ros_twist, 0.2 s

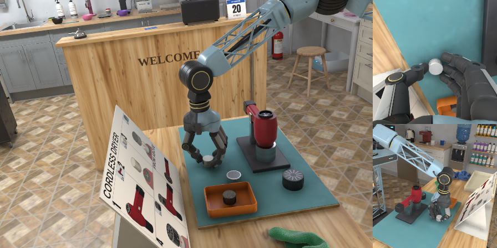R 884 -83 43, -4 0 -100, -98 18 4, 31, tips 0 -26 175, 30 22 177, 0 29 178, -30 24 177. Camera 861 810 634, 8 -88 -46, -99 -3 -10

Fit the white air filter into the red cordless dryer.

twist: {linear: {x: -0.005, y: 0.001, z: 0.096}, angular: {x: 0.00, y: 0.00, z: 0.00}}
gripper: {position: 0.016}
thumb: {thumb_x: 0.000, thumb_y: 0.000, thumb_z: 0.000}
index: {index_x: 0.000, index_y: 0.000, index_z: 0.000}
middle: {middle_x: 0.000, middle_y: -0.007, middle_z: -0.005}
ring: {ring_x: 0.000, ring_y: 0.000, ring_z: 0.000}
